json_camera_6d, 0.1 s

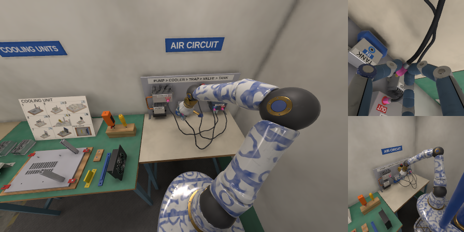R 56 -4 757, -15 41 90, -87 37 -32, 8, tips 0 -15 146, 7 8 142, -4 9 143. Base. Camera 736, 0 -69 -72
{"arm": {"position": [0.056, -0.004, 0.757], "rotation": [0.462, 0.835, -0.298, -0.874, 0.371, -0.315], "gripper": 0.008, "thumb": [0.000, -0.015, 0.146], "index": [0.007, 0.008, 0.142], "middle": [-0.004, 0.009, 0.143]}, "base": [0.000, 0.000, 0.000]}

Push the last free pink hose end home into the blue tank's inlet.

{"arm": {"position": [0.069, 0.003, 0.799], "rotation": [0.335, 0.880, -0.338, -0.936, 0.270, -0.226], "gripper": 0.015, "thumb": [0.000, 0.012, 0.129], "index": [-0.015, -0.009, 0.123], "middle": [0.017, -0.010, 0.122]}, "base": [0.000, 0.000, 0.000]}
